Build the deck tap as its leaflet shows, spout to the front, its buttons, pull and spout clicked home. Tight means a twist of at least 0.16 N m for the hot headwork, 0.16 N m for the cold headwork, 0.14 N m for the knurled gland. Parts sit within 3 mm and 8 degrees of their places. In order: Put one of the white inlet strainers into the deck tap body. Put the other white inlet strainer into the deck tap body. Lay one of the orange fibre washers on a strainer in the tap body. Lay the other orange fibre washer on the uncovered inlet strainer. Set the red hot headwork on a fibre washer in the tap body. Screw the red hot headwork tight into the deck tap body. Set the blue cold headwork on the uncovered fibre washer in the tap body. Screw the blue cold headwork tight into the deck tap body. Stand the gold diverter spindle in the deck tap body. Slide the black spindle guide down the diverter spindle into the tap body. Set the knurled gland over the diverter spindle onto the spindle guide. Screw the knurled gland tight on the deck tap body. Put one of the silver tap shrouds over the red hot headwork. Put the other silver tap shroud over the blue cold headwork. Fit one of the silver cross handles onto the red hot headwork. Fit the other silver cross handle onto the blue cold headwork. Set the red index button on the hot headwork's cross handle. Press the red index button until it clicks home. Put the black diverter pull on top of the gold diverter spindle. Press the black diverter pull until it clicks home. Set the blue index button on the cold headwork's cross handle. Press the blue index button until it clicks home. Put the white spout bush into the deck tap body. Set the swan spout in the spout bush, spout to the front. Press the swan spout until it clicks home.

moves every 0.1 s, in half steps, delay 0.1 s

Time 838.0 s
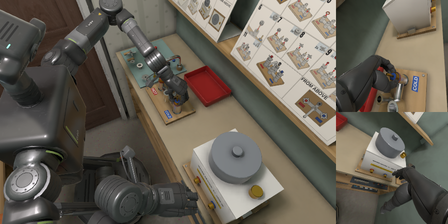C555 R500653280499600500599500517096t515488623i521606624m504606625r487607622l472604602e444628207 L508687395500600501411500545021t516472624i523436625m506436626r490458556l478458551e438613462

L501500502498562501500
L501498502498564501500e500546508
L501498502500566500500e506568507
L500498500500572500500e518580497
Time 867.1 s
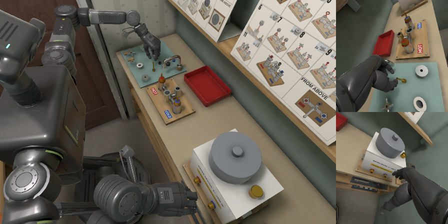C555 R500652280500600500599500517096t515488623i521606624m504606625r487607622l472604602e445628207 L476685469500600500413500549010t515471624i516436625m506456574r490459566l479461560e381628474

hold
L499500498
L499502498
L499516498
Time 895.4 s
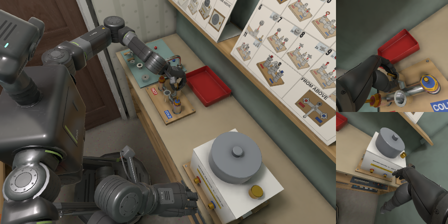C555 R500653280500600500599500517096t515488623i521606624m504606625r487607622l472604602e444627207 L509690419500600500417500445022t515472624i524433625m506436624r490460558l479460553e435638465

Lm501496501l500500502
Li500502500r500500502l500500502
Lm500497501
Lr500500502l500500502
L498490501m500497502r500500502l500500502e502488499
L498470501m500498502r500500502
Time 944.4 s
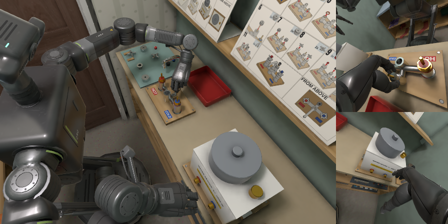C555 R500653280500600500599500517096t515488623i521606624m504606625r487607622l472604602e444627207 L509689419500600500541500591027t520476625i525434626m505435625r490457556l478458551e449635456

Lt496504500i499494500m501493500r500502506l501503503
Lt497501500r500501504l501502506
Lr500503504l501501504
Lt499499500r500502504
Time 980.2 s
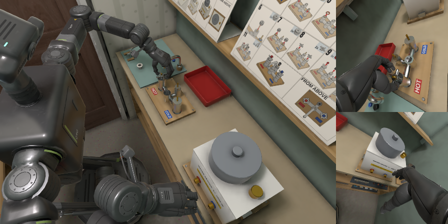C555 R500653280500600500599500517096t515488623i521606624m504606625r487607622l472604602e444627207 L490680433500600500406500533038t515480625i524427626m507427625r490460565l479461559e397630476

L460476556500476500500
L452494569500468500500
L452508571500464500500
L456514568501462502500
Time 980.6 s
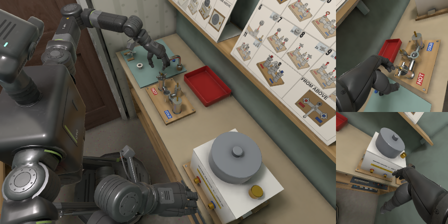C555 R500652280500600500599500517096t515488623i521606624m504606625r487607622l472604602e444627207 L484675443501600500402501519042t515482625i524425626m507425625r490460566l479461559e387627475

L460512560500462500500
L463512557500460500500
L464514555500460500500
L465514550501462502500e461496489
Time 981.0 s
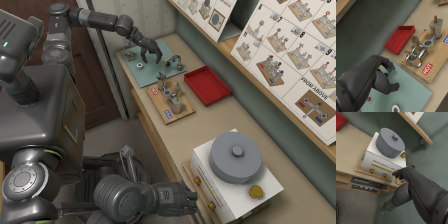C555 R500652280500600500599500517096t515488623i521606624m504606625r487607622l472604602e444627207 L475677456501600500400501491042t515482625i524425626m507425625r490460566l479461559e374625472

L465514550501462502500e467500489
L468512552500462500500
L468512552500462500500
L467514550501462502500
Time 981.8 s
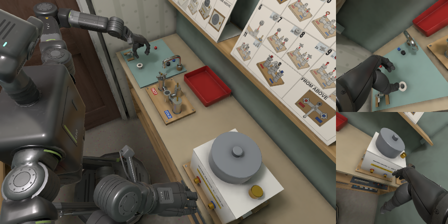C555 R500652280500600500599500517096t515488623i521606624m504606625r487607622l472604602e444627207 L460684477501600500420500440042t515482625i524425626m507425625r490460566l479461559e362623468

L463518557501462502500e486502494
L460518560501462502500e488502493
L457522565500462500500e488502493
L453526573500462500500e490500495
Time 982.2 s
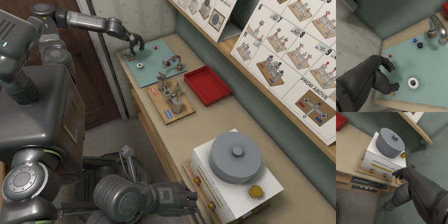C555 R499652280500600500599500517096t515488623i521606624m504606625r487607622l472604602e444627207 L452687489500600500438500421042t515482625i524425626m507425625r490460566l479461559e359622466

L454526570500470500500
L458526563501482502500
L467522550502492501500
L478518532
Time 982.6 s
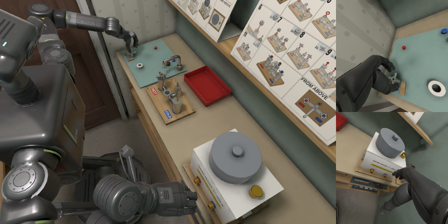C555 R499652280500600500599500517096t515488623i521606624m504606625r487607622l472604602e444627207 L442693503500600499456500410042t515482625i524425626m507425625r490460566l479461559e357622465

L489512518
L498506507500500500500
hold
hold
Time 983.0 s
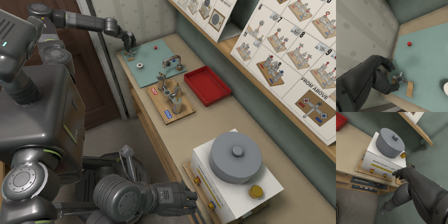C555 R499652280500600500599500517096t515488623i521606624m504606625r487607622l472604602e444627207 L439696507500600500457500410042t515482625i524425626m507425625r490460566l479461559e356621465

hold
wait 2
L505498496
hold
hold
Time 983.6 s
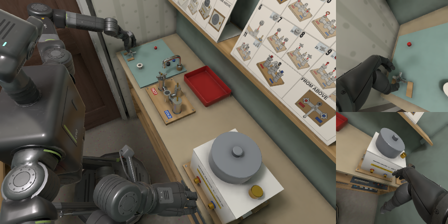C555 R499652280500600500599500517096t515488623i521606624m504606625r487607622l472604602e444627207 L439696507500600500457500410042t515482625i524425626m507425625r490460566l479461559e356621465

hold
L502512499
L502528499
L502536499
L500534500t500496500i500504500m500503500
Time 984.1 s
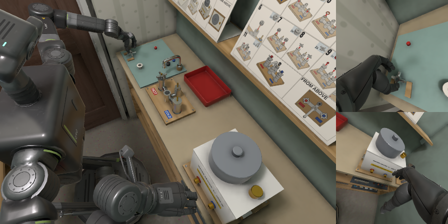C555 R499652280500600500599500517096t515488623i521606624m504606625r487607622l472604602e444627207 L439699507500600500457500410042t515482625i524425626m507425625r490460566l479461559e357622466

L500526500t500494500i500506500m500505500
L502516499t500494500i500506500m500505500
L502506499t500495500i500507500m500505500
Lt500495500i500507500m500505500
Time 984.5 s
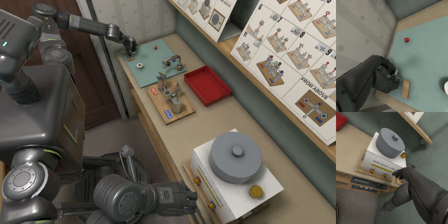C555 R499652280500600500599500517096t515488623i521606624m504606625r487607622l472604602e444627207 L439705507500600500457500410031t515476625i524431626m507430625r490460566l479461559e359622467

Lt500501500i500502500m500505500
Lt500497499i500503499m499501499
Lt500492498i499504499m499502499r500500499l500499499
Lt501489498i499505499r500500497l501500497
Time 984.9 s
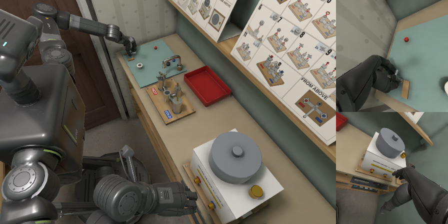C555 R499652280500600500599500517096t515488623i521606624m504606625r487607622l472604602e444627207 L439705507500600500457500410028t515476625i524434626m507433626r490460566l479461559e359622467

Lm500503499l501500497
L502498499m500504499r500500497l501500497
Lr500500497l500500498
Lr500500497l500500498
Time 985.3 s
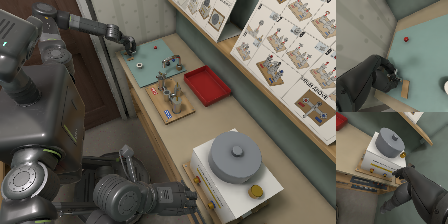C555 R499652280500600500599500517096t515488623i521606624m504606625r487607622l472604602e444627207 L439705507500600500457500410025t515474624i523435626m506432625r490460563l479461556e359622467

hold
Lt500492498r500500497l500499498
hold
L502496499
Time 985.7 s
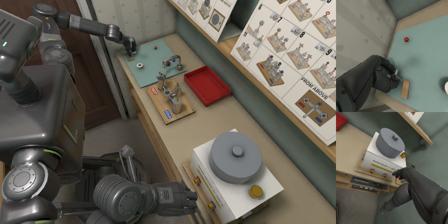C555 R499652280500600500599500517096t515488623i521606624m504606625r487607622l472604602e444627207 L439705507500600500457500410025t515474624i523435626m507432625r491460559l479460553e359622467

L502492499r499499499l500499499
L501480498
L503466497
L511450486500498500500r500499499l500499499e488502493
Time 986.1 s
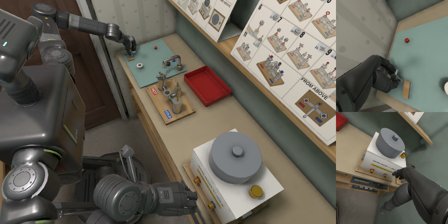C555 R499652280500600500599500517096t515488623i521606624m504606625r487607622l472604602e444627207 L439702507500600500457500410025t515474624i523435626m507432625r490459558l478459552e359622466

L522436468e490504495
L534430446e498504499
L544436430501498502500t501490497i500506498m500505498r500498499e511504507
L551448420t501489497
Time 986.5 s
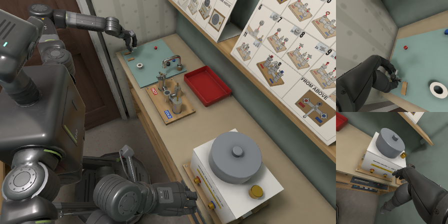C555 R499652280500600500599500517096t515488623i521606624m504606625r487607622l472604602e444627207 L444690500501600500458500409025t515474624i523435626m507432625r490458557l478458551e357622465

L554456415500498500500t501488497
L555462412498496501500
L555468412
L557472412500498500500
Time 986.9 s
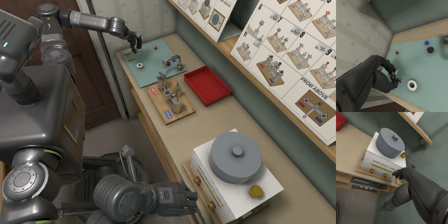C555 R499652280500600500599500517096t515488623i521606624m504606625r487607622l472604602e444627207 L454681483500600500461500408025t515474624i524436625m507433625r490457556l478458551e364624469

L556474410500498500500
L558476409500496500500
L558478409499496502500
L558480409499496502500
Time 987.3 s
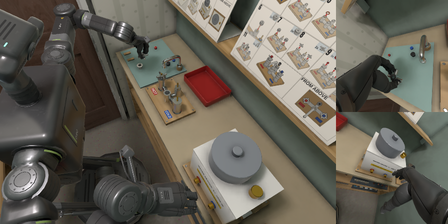C555 R500652280500600500599500517096t515488623i521606624m504606625r487607622l472604602e444627207 L466676465501600500463501407025t515474624i524436625m507433625r490457556l478458551e381627474

L556482410e621512501
L556484408500498500500e623506492
L556484410500496500500
L556486410500496500500e625498471
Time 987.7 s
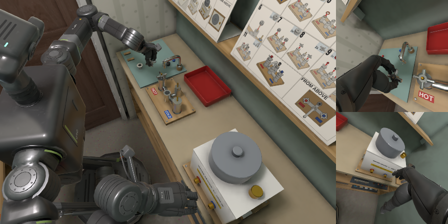C555 R500653280500600500599500517096t515488623i521606624m504606625r487607622l472604602e444627207 L477673446500600500465500406025t515474624i524436625m507433625r490457556l478458551e406629475

L556486410e620482462
L556488408500498500500e615462453
L556490408e609448444
L556490408498498501500e598434437
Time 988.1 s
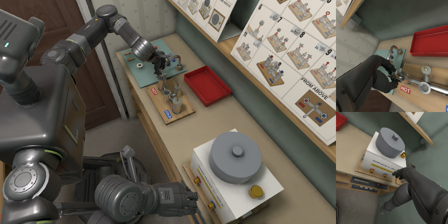C555 R500653280500600500599500517096t515488623i521606624m504606625r487607622l472604602e444627207 L491671425500600500467500406025t515474624i524436625m507433625r490457556l478458551e437623465

L554492410498498501500e591434427
L554492410e584432418
L553494413500498500500e572432413
L547496421e559436413
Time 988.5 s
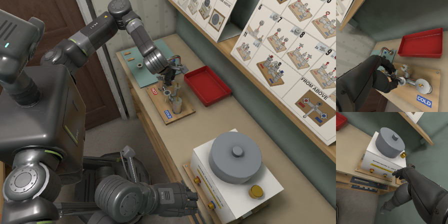C555 R500653280499600500599501517096t515488623i521606624m504606625r487607622l472604602e444627207 L501670409499600500468500405025t515474624i524436625m507433625r490457556l478458551e450613453

L540502432e547446419
L527506452e530460439
L513512475e516474462
L504514493
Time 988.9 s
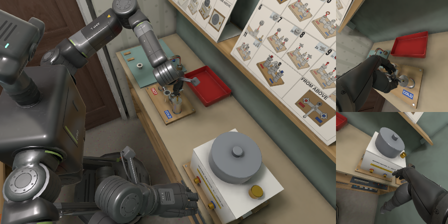C555 R500653280499600500599500517096t515488623i521606624m504606625r487607622l472604602e444627207 L509671396499600501469500405025t515474624i524436625m507433625r490457556l478458551e461602437

hold
L499500502499500498500
L498498501
hold
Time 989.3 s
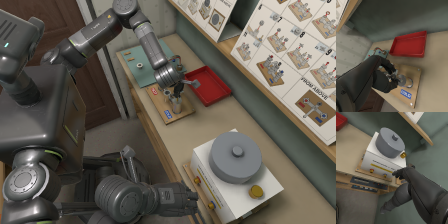C555 R500653280499600500599500517096t515488623i521606624m504606625r487607622l472604602e444627207 L509672396500600500469500405025t515474624i524436625m507433625r490457556l478458551e461601435

hold
hold
L497498503
L493498506
hold
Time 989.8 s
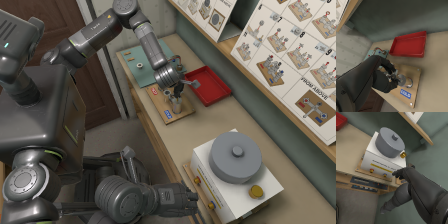C555 R500653280499600500599501517096t515488623i521606624m504606625r487607622l472604602e444627207 L509672396500600500469500405025t515474624i524436625m507433625r490457556l478458551e461601435

hold
hold
L498504501500496500500
L498508501500494500500
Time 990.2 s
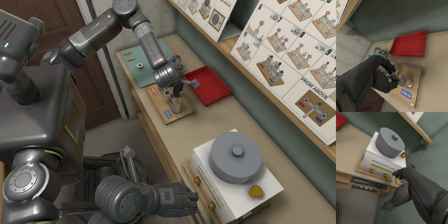C555 R500653280499600500599500517096t515488623i521606624m504606625r487607622l472604602e444627207 L509672396500600500469500405025t515474624i524436625m507433625r490457556l478458551e461601436

L498510501t502488497m499505498
L499508502
L499508502
L499506502
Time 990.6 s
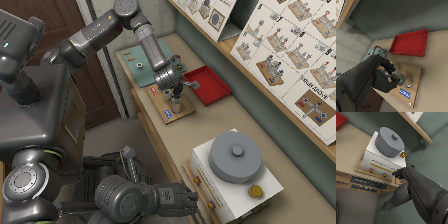C555 R500653280499600500599501517096t515488623i521606624m504606625r487607622l472604602e444627207 L509675396500600500471500404024t515474624i524435625m507433625r490457556l478458551e462602435

hold
hold
hold
L499512502
L499526502
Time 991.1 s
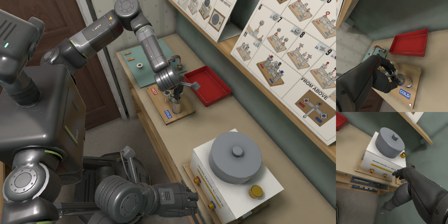C555 R500653280499600500599500517096t515488623i521606624m504606625r487607622l472604602e444627207 L509676396500600500471500404024t516474624i524435625m507433625r490457556l478458551e463603435

L499530502
L499522502t501491498i500504499m499504499
L498512501t500497500i500501500m500501500
L496504501500502500500t500501500i500499500m500499500
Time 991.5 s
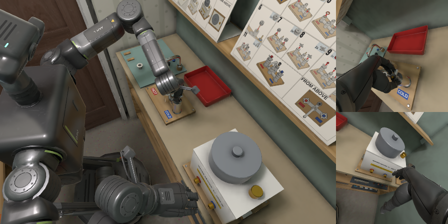C555 R500653280499600500599500517096t515488623i521606624m504606625r487607622l472604602e444627207 L509681396500600500471500404025t515474624i524435626m506433625r490457556l478458551e464606435

Lt500501500i500499500m500499500
Lt500502500i500498500m500498500
Lt500502500i500498500m500498500
Lt500504500i500494500m500495500r500501501l500501501
